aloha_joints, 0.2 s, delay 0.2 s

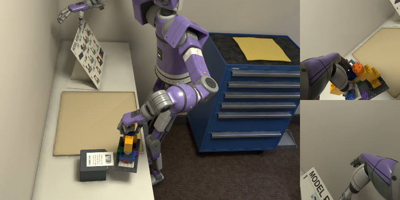R joints 1 113 18 132 47 -46 79, 476 -274 1206, 39 1 -92, 92 0 39, 96, tips 15 -12 123, 21 106 124, 4 106 125, -13 107 122. L joints 41 72 -8 77 93 -76 -40, 457 497 1071, 0 -1 -100, -87 50 0, 25, tips 15 -27 124, 25 -67 125, 7 -67 125, -10 -43 55. Torso joints 508. Base. Camera 905 1318 1990, -42 -66 -62, -88 46 11
[0.722, 1.253, -0.148, 1.346, 1.623, -1.324, -0.691, 0.27, 0.015, -0.027, 0.124, 0.025, -0.067, 0.125, 0.007, -0.067, 0.125, -0.010, -0.043, 0.055, 0.011, 1.971, 0.306, 2.310, 0.827, -0.801, 1.383, 1.00, 0.015, -0.012, 0.123, 0.021, 0.106, 0.124, 0.004, 0.106, 0.125, -0.013, 0.107, 0.122, 0.508, 0.000, 0.000, 0.000]

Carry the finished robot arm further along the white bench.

[0.673, 1.202, -0.144, 1.164, 1.575, -1.213, -0.762, 0.11, 0.020, -0.060, 0.111, 0.022, -0.050, 0.119, 0.005, -0.050, 0.119, -0.010, -0.042, 0.056, 0.012, 1.971, 0.305, 2.310, 0.827, -0.802, 1.382, 1.00, 0.015, -0.012, 0.123, 0.021, 0.106, 0.124, 0.004, 0.106, 0.125, -0.013, 0.107, 0.122, 0.508, 0.000, 0.000, 0.000]
